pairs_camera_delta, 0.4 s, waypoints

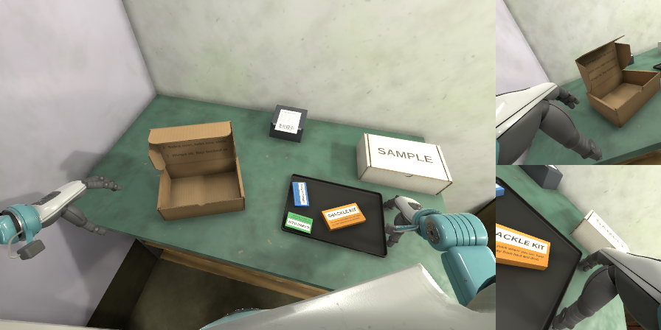R 398 163 632, 0 62 78, 32 -74 59, 96, tips 16 -12 123, 22 106 124, 4 106 125. L -330 102 531, 38 42 82, -7 90 -43, 90, tips 15 6 124, 21 -100 126, 4 -99 126. Base. Head -15 52. Camera 616, 0 -62 -79

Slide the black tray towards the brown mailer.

R: position x=-23 y=-9 z=-2 rotation rx=+0.0 ry=-0.1 rz=+0.0 thumb thumb_x=+0 thumb_y=+1 thumb_z=+0 index index_x=+0 index_y=-3 index_z=+1 middle middle_x=+0 middle_y=-2 middle_z=+0 | L: position x=+0 y=+0 z=+0 thumb thumb_x=+0 thumb_y=+0 thumb_z=+0 index index_x=+0 index_y=+0 index_z=+0 middle middle_x=+0 middle_y=+0 middle_z=+0 | base forward=+0 left=+0 turn_left=+0.0
